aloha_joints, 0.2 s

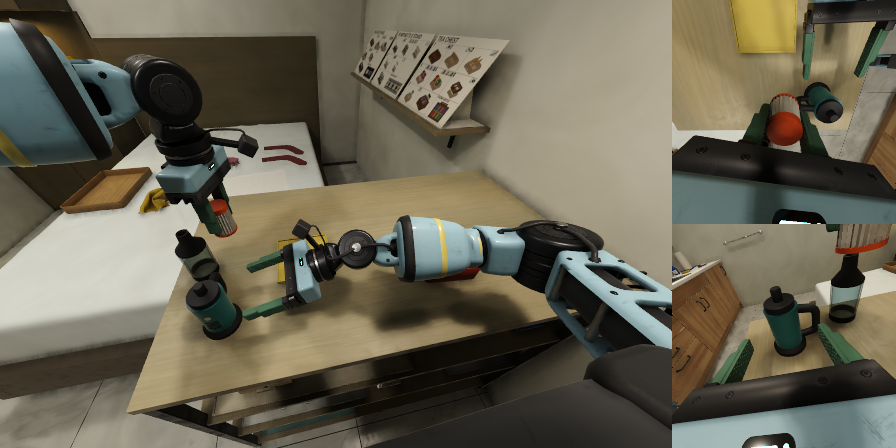R joints 97 32 -90 105 -53 19 -58, 451 85 94, -1 96 -27, 100 1 0, 91. L joints 142 24 -109 84 114 -86 131, 546 125 196, 0 1 -100, -97 26 0, 39. Torso joints 414. Base. Camera 191 -18 467, 72 -16 -67, -22 -98 0
[2.474, 0.418, -1.896, 1.471, 1.993, -1.498, 2.280, 0.35, 1.689, 0.556, -1.572, 1.841, -0.928, 0.327, -1.012, 0.83, 0.414, 0.000, 0.000, 0.000]

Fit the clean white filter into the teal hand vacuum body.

[2.480, 0.446, -1.894, 1.520, 1.987, -1.493, 2.283, 0.21, 1.686, 0.532, -1.582, 1.826, -0.937, 0.313, -1.009, 0.78, 0.414, 0.000, 0.000, 0.000]
